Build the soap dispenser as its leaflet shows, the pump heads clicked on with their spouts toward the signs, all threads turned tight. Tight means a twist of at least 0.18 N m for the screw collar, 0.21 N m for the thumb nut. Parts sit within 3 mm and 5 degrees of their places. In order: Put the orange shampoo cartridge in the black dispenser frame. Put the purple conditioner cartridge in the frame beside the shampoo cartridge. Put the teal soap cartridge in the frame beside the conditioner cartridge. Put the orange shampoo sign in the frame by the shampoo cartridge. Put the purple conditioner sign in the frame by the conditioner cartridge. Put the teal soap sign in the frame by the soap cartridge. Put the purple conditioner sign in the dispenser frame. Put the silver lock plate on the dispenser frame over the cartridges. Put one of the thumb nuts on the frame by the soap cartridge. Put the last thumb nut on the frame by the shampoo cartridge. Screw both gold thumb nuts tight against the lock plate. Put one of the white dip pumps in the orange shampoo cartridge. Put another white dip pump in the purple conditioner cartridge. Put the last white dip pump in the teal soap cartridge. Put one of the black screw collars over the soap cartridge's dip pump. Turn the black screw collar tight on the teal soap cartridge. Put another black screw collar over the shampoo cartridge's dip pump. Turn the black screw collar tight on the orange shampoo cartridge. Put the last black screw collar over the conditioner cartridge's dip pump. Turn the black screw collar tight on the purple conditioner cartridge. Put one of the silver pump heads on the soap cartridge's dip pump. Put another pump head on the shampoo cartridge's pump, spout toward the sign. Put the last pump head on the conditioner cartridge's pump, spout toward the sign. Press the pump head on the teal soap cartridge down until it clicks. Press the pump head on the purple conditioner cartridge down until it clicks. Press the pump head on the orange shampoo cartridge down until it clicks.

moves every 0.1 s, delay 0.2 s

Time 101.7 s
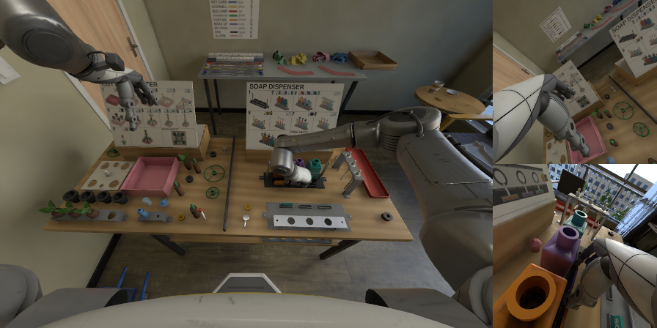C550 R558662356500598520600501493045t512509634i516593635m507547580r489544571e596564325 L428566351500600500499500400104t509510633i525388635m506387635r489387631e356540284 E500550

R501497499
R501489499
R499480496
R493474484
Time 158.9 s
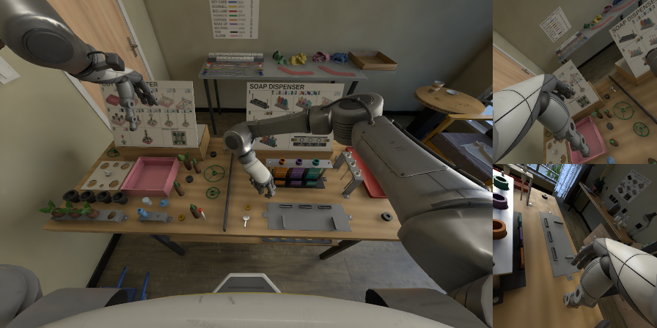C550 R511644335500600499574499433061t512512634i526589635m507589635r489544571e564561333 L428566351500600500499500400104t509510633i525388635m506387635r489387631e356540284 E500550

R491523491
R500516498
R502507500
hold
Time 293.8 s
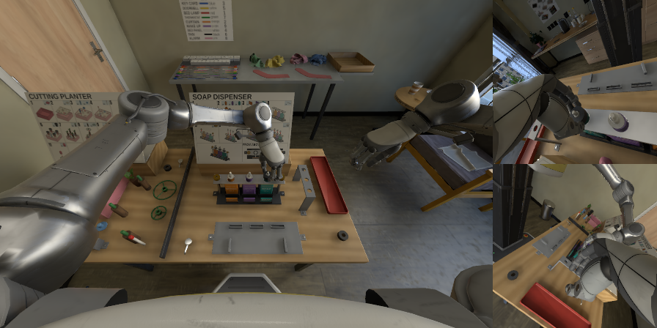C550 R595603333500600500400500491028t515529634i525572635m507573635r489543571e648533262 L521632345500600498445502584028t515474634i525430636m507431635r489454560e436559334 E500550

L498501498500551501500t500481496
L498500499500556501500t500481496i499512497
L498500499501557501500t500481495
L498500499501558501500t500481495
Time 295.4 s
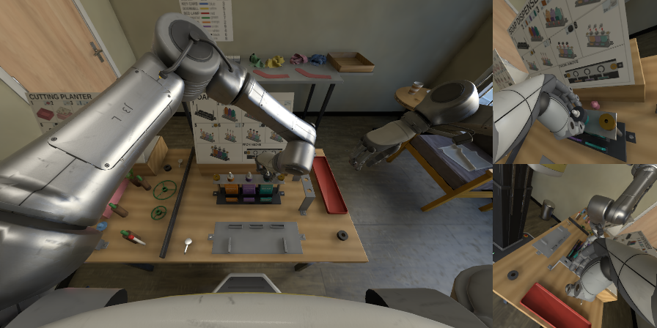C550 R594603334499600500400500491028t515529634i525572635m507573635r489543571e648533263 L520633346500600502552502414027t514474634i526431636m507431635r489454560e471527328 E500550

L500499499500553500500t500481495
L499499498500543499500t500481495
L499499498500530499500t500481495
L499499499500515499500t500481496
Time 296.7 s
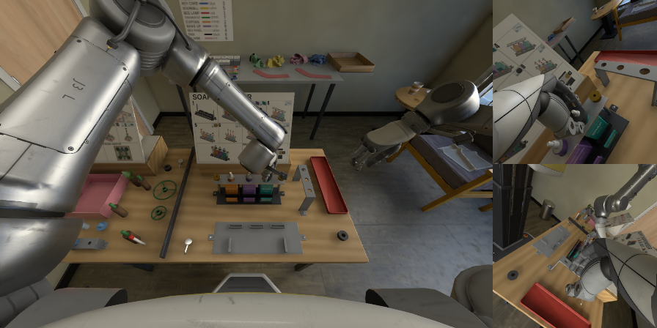C550 R595603333500600500400500491028t515529634i525572635m507573635r489543571e648533262 L521633346501600500460501409030t514476634i526430636m507430635r489454560e455515329 E500550

L498500499500449500500t500503500i500497500m500497500
L498500499500445501500t499505500i499493500m500492500r500501504e532522497
L499500498500444501500i499493500m500493500r500501506
L500499498500444500500t500501500m500496500r500501507
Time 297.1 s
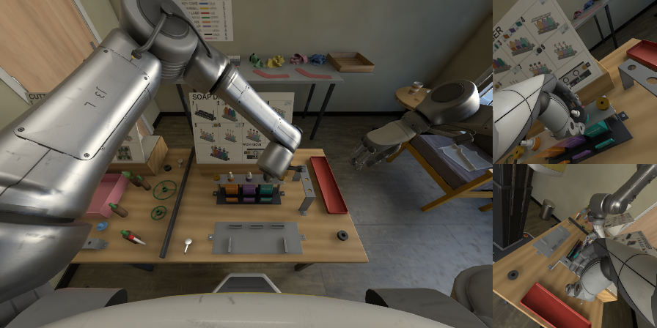C550 R595603334500600500400500491028t515529634i525572635m507573635r489543571e648533262 L520633346501600500514499401033t514477634i526428636m507428635r489454560e464520329 E500550

L500499499500444500500t500498500r500501506
L498500499500444501500t501496500r500501505
L498500498500444500500r500501504
L499500499500444500500r500501502
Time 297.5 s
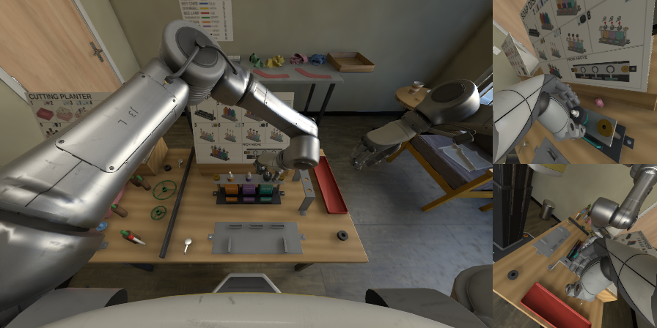C550 R594603334500600500400500491028t515529634i525572635m507573635r489543571e648533262 L520633346501600500583499444043t513480634i525421636m507421635r489455568e473530328 E500550

L499500499500444500500
L499500499500445500500
L499500499500445499500
L498500499500445499500
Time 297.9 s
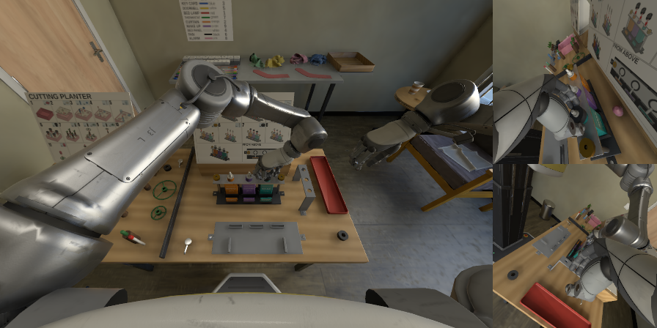C550 R594603333500600500400500491028t515529634i525572635m507573635r489543571e648533262 L520633346500600500597500525040t514477634i525421636m507421635r489456571e474544329 E500550

L497500499500445499500
L498500499500444499500
L498499500500444499500
L498499499500444499500e451506508
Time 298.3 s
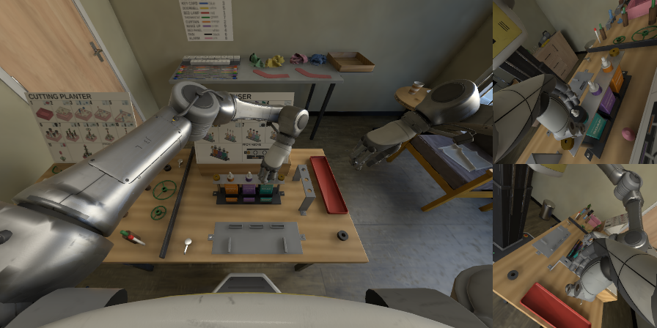C550 R594603333500600500400500491028t515529634i525572635m507573635r489543571e648533262 L520633345500600500547500588040t514477634i525421636m507421635r489457571e465554331 E500550

L498499499500446499500
L499499499500457499500
L499499499501470499500
L499499499501485499500
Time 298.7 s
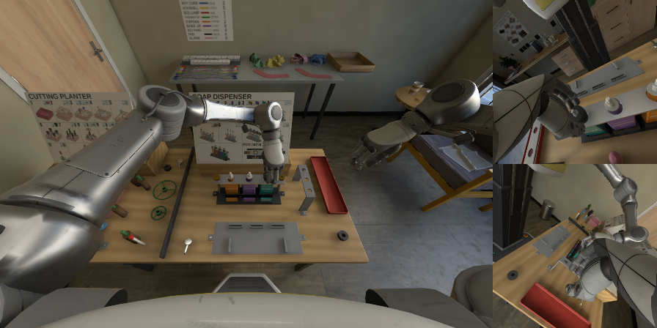C550 R594603333500600500400500491028t515529634i525572635m507573635r489543571e648533262 L520633345499600500467500594040t514477634i525421636m507421635r489457571e444557334 E500550

L499499499
L499499499500499499500
L499500499500500499500
Lt500498500i500504500m500502500
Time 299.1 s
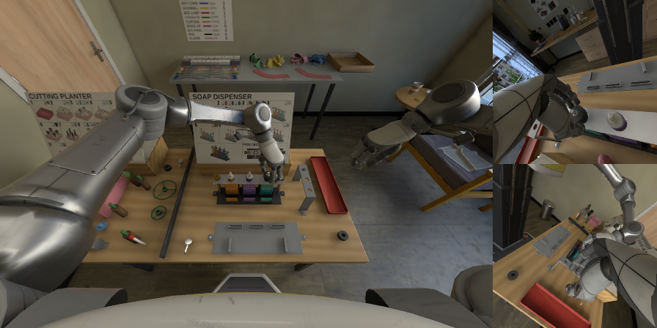C550 R595603333500600500400500491028t515529634i525572635m507573635r489543571e648533262 L521633346499600500442499582040t514477634i525421636m507421635r489457571e436556335 E500550

L499499498500502499500t501495500i500507500m500505500
L499499499500503500500m500505500
L499499499501504500500t501496500i500506500m500505500
L499499499501505500500t500499499i500503499m500501499
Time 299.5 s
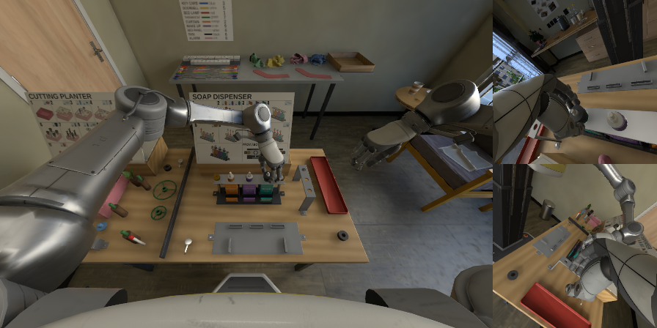C550 R595603333500600500400500491028t515529634i525572635m507573635r489543571e648533262 L521633345500600500443500582035t514476634i525424636m507423635r489457571e436557335 E500550

L499499499500511500500t500492498i499506498m499504498r500500499
L499499499500521500500t501485496i499509497m499506497r500500497
L499499499500536500500t502481495i499510497m499508497
L499499499500549500500t501482496m500507498r500500497
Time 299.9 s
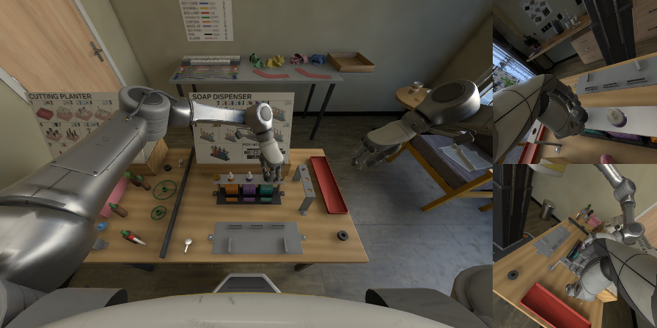C550 R595603333500600500400500491028t515529634i525572635m507573635r489543571e648533262 L520633346500600500451500587031t515474634i526428636m507426635r489457571e439557335 E500550

L499499499500556500500t501483496r500500497
L499499498500557501500t501483496m500507498r500500497
L499499498501558501500t501483496r500500497
L499499499501558501500t501483496r500499497
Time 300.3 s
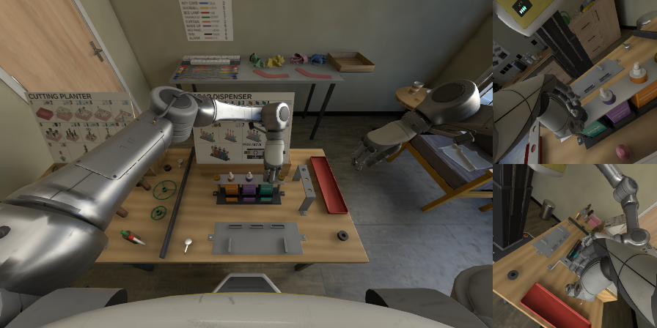C550 R595603333500600500400500491028t515529634i525572635m507573635r489543571e648533262 L520633346502600499515501599028t515472634i526428635m507427635r489457567e457557333 E500550

L498499499501557501500t501483496r500499497
L498499499501557501500t501483496r500499497
L498499499500557501500t501483496
L498499499500556501500t501483496r500499498
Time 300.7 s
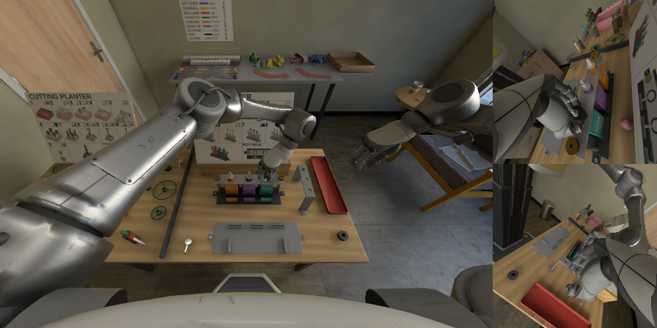C550 R594603333500600500400500490028t515529634i525572635m507573635r489543571e648533262 L520633346501600499584500555028t515472634i526428635m506427635r489456563e472550330 E500550

L499499499501556500500t501482495e504467496
L499499500501556500500t501482495r499498499
L498499500500556500500t501482495
L499499500500556500500t501482495
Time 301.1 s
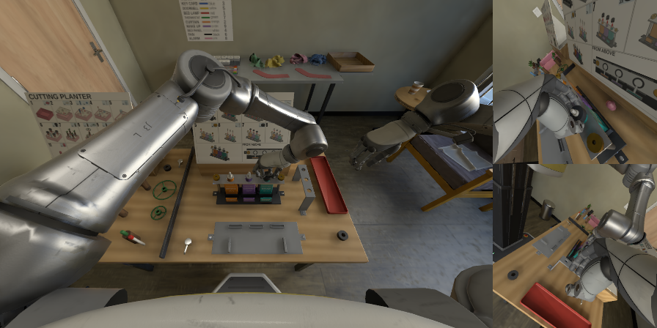C550 R594603333499600500400500490028t515529634i525572635m507573635r489543571e648533262 L520633346500600499596500473028t515472634i526428635m506427635r489455561e475536328 E500550

L499499500500556500500t500482495
L499499500501556500500t500482495
L499499500501555500500t500482495
L498499499500552500500t500482495
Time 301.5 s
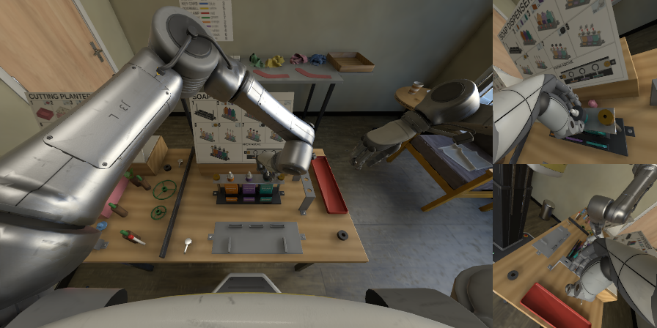C550 R594603334499600500400500491028t515529634i525572635m507573635r489543571e648533263 L520633346499600499543500410028t515473634i526429635m506427635r488453560e469524328 E500550

L498498499500542500500t500482495e475487502
L498499499500530499500t500482495
L499499500500515499500t500483496
L499498500500504499500t500483496
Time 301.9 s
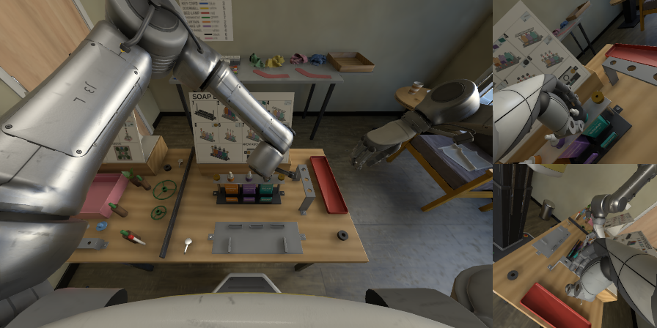C550 R594603334500600500400500491028t515529634i525572635m507573635r489543571e648533262 L520633346498600501469500405028t515472634i526428635m506427635r488453560e458516329 E500550

Lt500483496
Lt500482495
Lt500482495
Lt500483496
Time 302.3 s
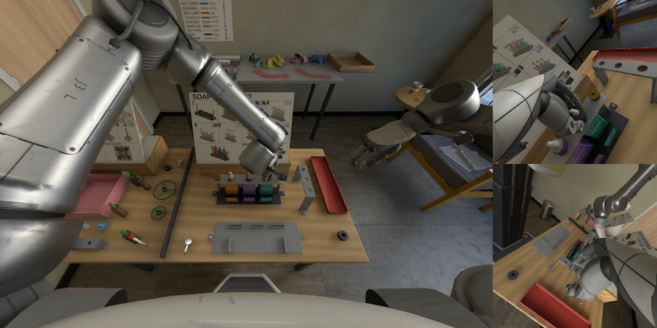C550 R595603334500600500400500491028t515529634i525572635m507573635r489543571e648533262 L520633346499600501456500410028t515473634i526428635m506427635r488453560e455515329 E500550

L499499500500498500500t500492498i499504499m500503499
L499499500500496500500t500501500i500499500m500499500
L499499499500489500500
L499499499500480500500i500499500m500499500
L499499499500467500500t500500499i500499500m500499500
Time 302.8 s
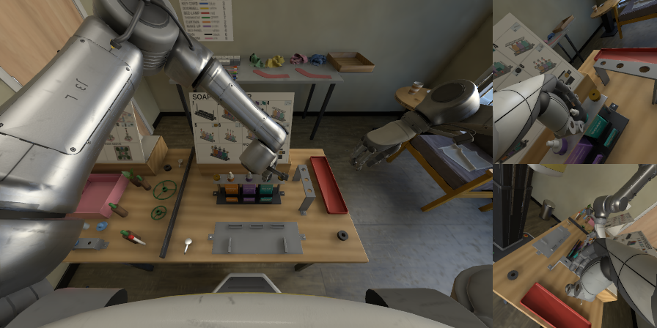C550 R594603334500600500400500491028t515529634i525572635m507573635r489543571e648533262 L520633346499600501459500409030t515474634i526428635m506427635r488453560e456515329 E500550

L499499499500454500500t500501500i500498500m500498500e528515498
L499499499501446500500t500503500i500496500m500496500
L500499499501444500500i500497500m500497500
L499500498500444501500t500502500
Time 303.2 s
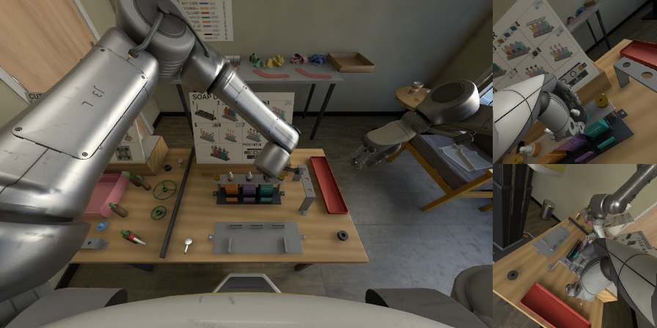C550 R595603334500600500400500491028t515529634i525572635m507573635r489543571e648533262 L520633346499600500505500400033t514476634i526426635m506426635r488453560e463519329 E500550

L499500498499444500500t500501500i500498500m500499500r500502504
L499500499500444500500t500499500r500501505
L499500499500444500500t500499500r500501506
L499500498500444500500i499499500r501501506
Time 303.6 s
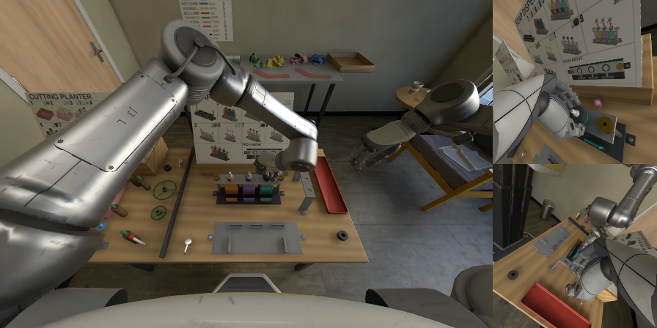C550 R594603334500600500400500491028t515529634i525572635m507573635r489543571e648533262 L520633346500600500577500437039t514478634i526423635m506423635r488454561e472530328 E500550

L499500498500445500500m500499500r501501505
L498500499500445500500r501502504
L498500499500444500500
L498500499500444499500
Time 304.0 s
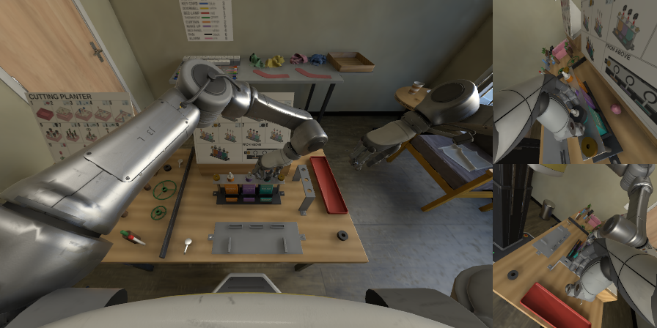C550 R594603333500600500400500491028t515529634i525572635m507573635r489543571e648533262 L520633346500600499599501515039t514477634i526421635m506422635r489456569e475544329 E500550

L499500499500445499500
L498500499500445499500e469515508
L498500499500445499500
L498499499501444499500
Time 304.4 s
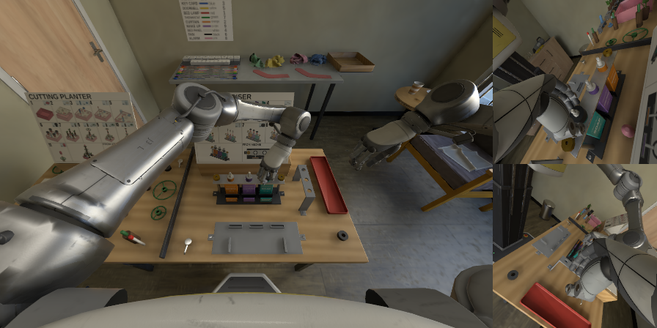C550 R594603333500600500400500491028t515529634i525572635m507573635r489543571e648533262 L520633346500600499555501584040t514477634i525421635m506421635r490457571e467555331 E500550

L498499499500444499500
L499499499500451498500
L499499498500463498500
L499499498500478499500
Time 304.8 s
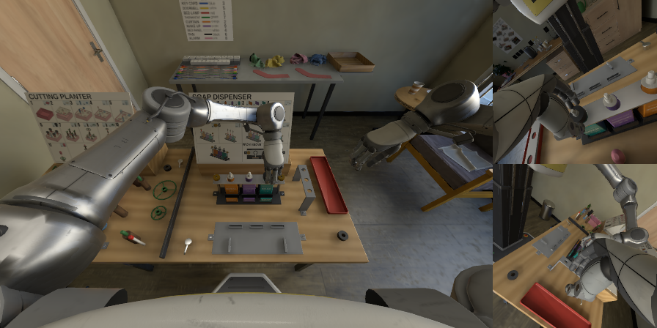C550 R594603333499600500400500491028t515529634i525572635m507573635r489543571e648533262 L520634346499600500475500597040t514477634i525421635m506421635r490457571e447558334 E500550

L499499499501491499500
hold
L499499499
hold
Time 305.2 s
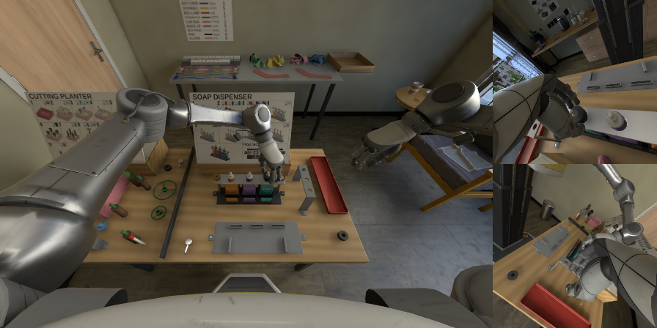C550 R595603333500600500400500491028t515529634i525572635m507573635r489543571e649533262 L521633346500600500442500581040t514477634i525421635m506421635r490457571e436558335 E500550

L498499498500501499500t501497500i500504500m500503500
L499499498500503500500t501496500i500505500m500504500
L499499499500504500500t501496500m500504500
L499499499500504500500t500500501i500505500m500504500
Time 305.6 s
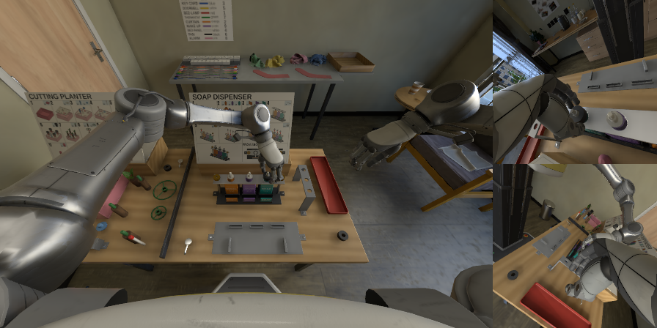C550 R595603333500600500400500491028t515529634i525572635m507573635r489543571e648533262 L520633346501600500442501582039t514477634i525422635m506422635r490457571e435558334 E500550

L499499499500508500500t500501500i500504500m500504500
L499499499501515500500m500504500
L499500499501528500500t501494498i500502499m500501499
L499500499501544500500t501486497i499505498m500504498r500499498
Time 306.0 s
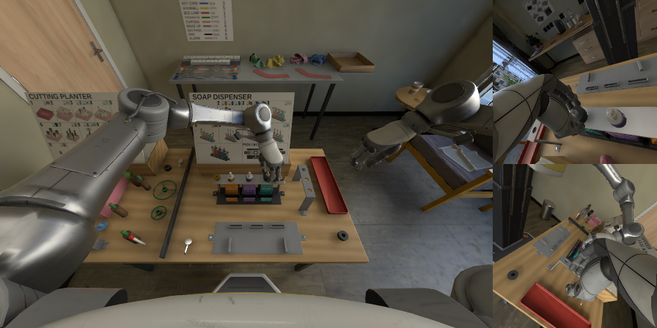C550 R595603333500600500400500491028t515529634i525572635m507573635r489543571e648533262 L520633346501600500449501586032t514475635i525427636m506426635r490457571e437558335 E500550

L499499499500554501500t502481495i499509497m500507497r500500497
L499499498500557501500t501482496r500500497
L499499498501558501500t501483496r500500497
L499498498501558501500t501484496r500500497
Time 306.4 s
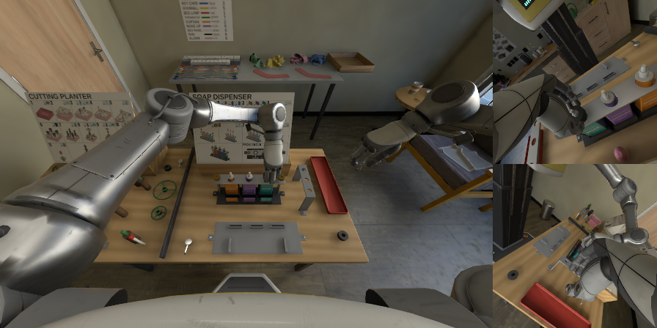C550 R595603333500600500400500491028t515529634i525572635m507573635r489543571e648533262 L520634346502600500505500600029t515472633i525427635m506428634r490456569e454558333 E500550

L498498498501558501500t501484496r500500497
L498498499501557501500t501484496r500500497
L498498499501557501500t501483496r500499497
L498498499501558501500t501483496r500499497
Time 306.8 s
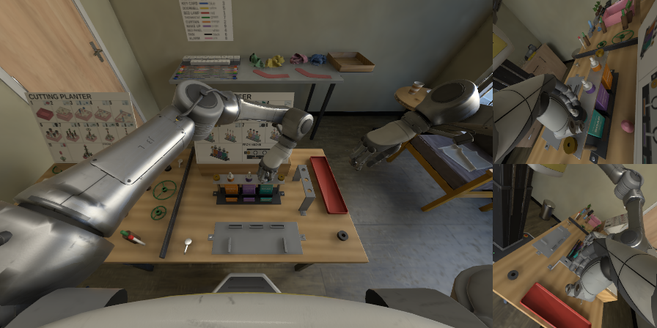C550 R594603333500600500400500490028t515529634i525572635m507573635r489543571e648533262 L520634346501600499579500561028t515472634i526428635m506428634r490457565e470551330 E500550

L498498499501558500500t501483496
L498498499500557500500t501483496r499499498e501467497
L499499500500557500500t501483496
L499498500501556500500t501483496r499499499
